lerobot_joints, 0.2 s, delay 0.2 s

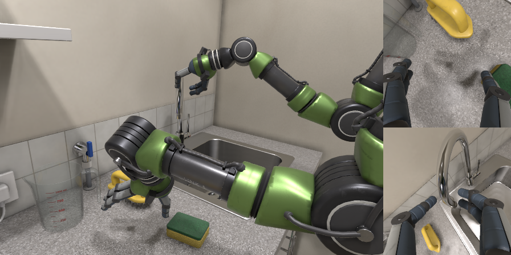R joints -12 13 111 14 -53 122, 697 -117 492, 72 -19 -66, -49 -81 -31, 40, tips 0 -29 146, 12 28 147, -12 28 147. L joints 10 8 90 31 -103 29, 580 225 248, 52 -9 -85, -65 -68 -33, 126, tips 0 75 145, 12 -74 147, -12 -74 147. Torso joints 816. Camera 197 566 630, 53 -78 -32, -82 -58 4
{"right_j1.pos": -11.8, "right_j2.pos": 12.9, "right_j3.pos": 110.8, "right_j4.pos": 14.1, "right_j5.pos": -52.9, "right_j6.pos": 121.8, "right_grip.pos": 32, "right_thumb_x.pos": 0.0, "right_thumb_y.pos": -28.7, "right_thumb_z.pos": 145.7, "right_index_x.pos": 11.5, "right_index_y.pos": 28.4, "right_index_z.pos": 146.7, "right_middle_x.pos": -11.5, "right_middle_y.pos": 28.4, "right_middle_z.pos": 146.7, "left_j1.pos": 9.5, "left_j2.pos": 7.8, "left_j3.pos": 90.3, "left_j4.pos": 30.6, "left_j5.pos": -102.5, "left_j6.pos": 29.1, "left_grip.pos": 100, "left_thumb_x.pos": 0.0, "left_thumb_y.pos": 75.2, "left_thumb_z.pos": 145.4, "left_index_x.pos": 11.5, "left_index_y.pos": -74.1, "left_index_z.pos": 146.5, "left_middle_x.pos": -11.5, "left_middle_y.pos": -74.1, "left_middle_z.pos": 146.5, "t1.pos": 816.0}

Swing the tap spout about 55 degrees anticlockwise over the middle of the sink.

{"right_j1.pos": -9.8, "right_j2.pos": 16.3, "right_j3.pos": 104.5, "right_j4.pos": 17.7, "right_j5.pos": -50.6, "right_j6.pos": 118.2, "right_grip.pos": 14, "right_thumb_x.pos": 0.0, "right_thumb_y.pos": -15.1, "right_thumb_z.pos": 142.3, "right_index_x.pos": 11.5, "right_index_y.pos": 18.6, "right_index_z.pos": 144.8, "right_middle_x.pos": -11.5, "right_middle_y.pos": 18.6, "right_middle_z.pos": 144.8, "left_j1.pos": 9.5, "left_j2.pos": 7.7, "left_j3.pos": 90.4, "left_j4.pos": 30.6, "left_j5.pos": -102.6, "left_j6.pos": 29.1, "left_grip.pos": 100, "left_thumb_x.pos": 0.0, "left_thumb_y.pos": 75.2, "left_thumb_z.pos": 145.4, "left_index_x.pos": 11.5, "left_index_y.pos": -74.1, "left_index_z.pos": 146.5, "left_middle_x.pos": -11.5, "left_middle_y.pos": -74.1, "left_middle_z.pos": 146.5, "t1.pos": 816.0}
